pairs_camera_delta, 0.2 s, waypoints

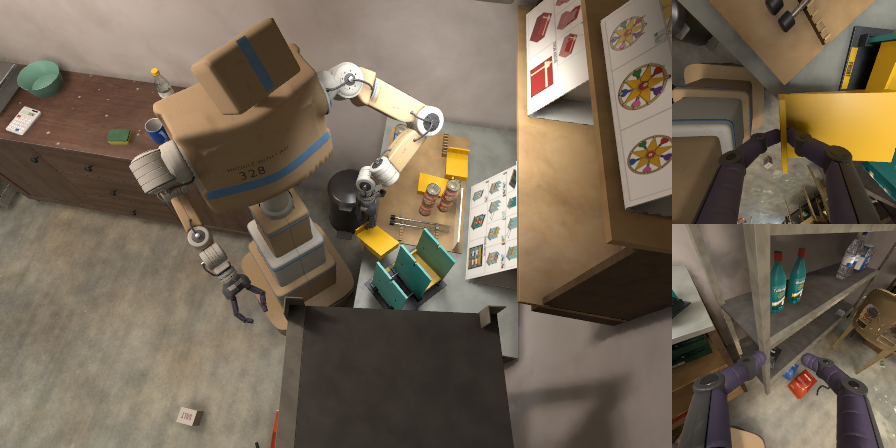R -259 295 1324, 55 82 18, -75 58 -33, 40, tips 0 -29 146, 0 28 147. L 108 4 1506, 2 64 77, 63 59 -51, 0, tips 0 8 145, 0 -8 145. Base. Camera 2306, -1 -44 -90

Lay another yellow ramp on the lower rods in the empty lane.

R: position x=+0 y=+0 z=+0 rotation rx=-0.1 ry=+0.0 rz=+0.0 grip=+1 thumb thumb_x=+0 thumb_y=+1 thumb_z=+0 index index_x=+0 index_y=+1 index_z=-1 | L: position x=-7 y=+21 z=+12 rotation rx=+3.1 ry=+7.3 rz=+3.8 thumb thumb_x=+0 thumb_y=-27 thumb_z=-17 index index_x=+0 index_y=+38 index_z=-26 | base forward=+0 left=+0 turn_left=+0.0
